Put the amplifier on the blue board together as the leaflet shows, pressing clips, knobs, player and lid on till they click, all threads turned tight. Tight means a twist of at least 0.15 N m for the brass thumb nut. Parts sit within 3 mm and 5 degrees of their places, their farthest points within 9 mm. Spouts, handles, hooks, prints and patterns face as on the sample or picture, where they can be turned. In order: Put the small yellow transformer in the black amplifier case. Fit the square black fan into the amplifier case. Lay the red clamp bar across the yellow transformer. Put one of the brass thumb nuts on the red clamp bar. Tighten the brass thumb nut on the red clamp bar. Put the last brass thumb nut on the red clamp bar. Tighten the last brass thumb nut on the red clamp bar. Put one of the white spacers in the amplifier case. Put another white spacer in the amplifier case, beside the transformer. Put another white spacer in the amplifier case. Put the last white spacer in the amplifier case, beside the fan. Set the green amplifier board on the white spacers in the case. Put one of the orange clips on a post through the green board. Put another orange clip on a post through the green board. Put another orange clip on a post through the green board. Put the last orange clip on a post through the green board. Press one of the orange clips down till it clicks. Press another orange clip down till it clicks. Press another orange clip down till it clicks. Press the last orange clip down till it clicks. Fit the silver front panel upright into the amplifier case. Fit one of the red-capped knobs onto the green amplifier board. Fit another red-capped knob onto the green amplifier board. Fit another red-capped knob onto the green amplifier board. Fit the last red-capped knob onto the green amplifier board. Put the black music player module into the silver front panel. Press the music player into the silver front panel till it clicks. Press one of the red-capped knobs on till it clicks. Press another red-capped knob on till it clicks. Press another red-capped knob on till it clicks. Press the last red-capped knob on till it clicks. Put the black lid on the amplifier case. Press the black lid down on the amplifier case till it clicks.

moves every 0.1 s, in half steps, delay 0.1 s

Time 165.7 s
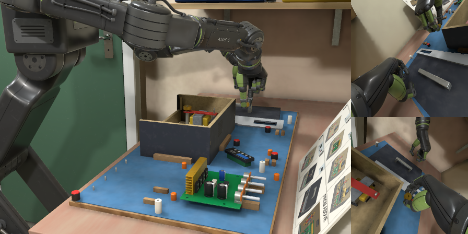C516 R547564520500600500535500594016t515532625i524562626m506563625r490542556l478542551e483505450 L561570576512598487434518573011t518472606i518434608m506457574r490460566l478461560e471538629

R432460498
R421486499
R424510497
R438524497e482502471
